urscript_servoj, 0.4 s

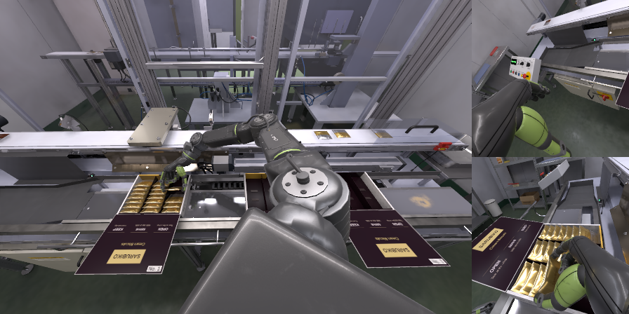R joints 65 55 -91 71 148 -52 -36, 482 -224 76, -41 60 -69, 83 55 -2, 44, tips 15 6 124, 15 86 125, 6 43 68, -10 42 61, -21 40 55. L joints 82 59 -49 120 71 -101 51, 450 253 360, 0 0 -100, -100 0 0, 96, tips 15 12 123, 21 -106 124, 4 -106 125, -13 -107 122, -28 -104 102. Torso joints 389. Base. Head -56 45. Camera 68 -68 625, 39 -59 -71, -83 -56 0
servoj([1.1374, 0.9607, -1.5889, 1.2390, 2.5795, -0.9154, -0.6263]) # right
rq_move(138) # right
set_thumb([0.015, 0.006, 0.124]) # right
set_index([0.015, 0.086, 0.125]) # right
set_middle([0.006, 0.043, 0.068]) # right
set_ring([-0.010, 0.042, 0.061]) # right
set_little([-0.021, 0.040, 0.055]) # right
servoj([1.4281, 1.0281, -0.8564, 2.0984, 1.2454, -1.7580, 0.8983]) # left
rq_move(0) # left
set_thumb([0.015, 0.012, 0.123]) # left
set_index([0.021, -0.106, 0.124]) # left
set_middle([0.004, -0.106, 0.125]) # left
set_ring([-0.013, -0.107, 0.122]) # left
set_little([-0.028, -0.104, 0.102]) # left
set_torso([0.389])
set_base([0.000, 0.000, 0.0000])
set_head([-0.9761, 0.7854])

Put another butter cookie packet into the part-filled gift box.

servoj([1.0415, 0.9285, -1.4872, 1.1854, 2.5273, -0.9299, -0.6497]) # right
rq_move(177) # right
set_thumb([0.016, 0.010, 0.124]) # right
set_index([0.015, 0.082, 0.125]) # right
set_middle([0.006, 0.043, 0.069]) # right
set_ring([-0.010, 0.041, 0.061]) # right
servoj([1.4290, 1.0277, -0.8560, 2.0977, 1.2459, -1.7587, 0.8980]) # left
set_head([-0.9731, 0.7853])
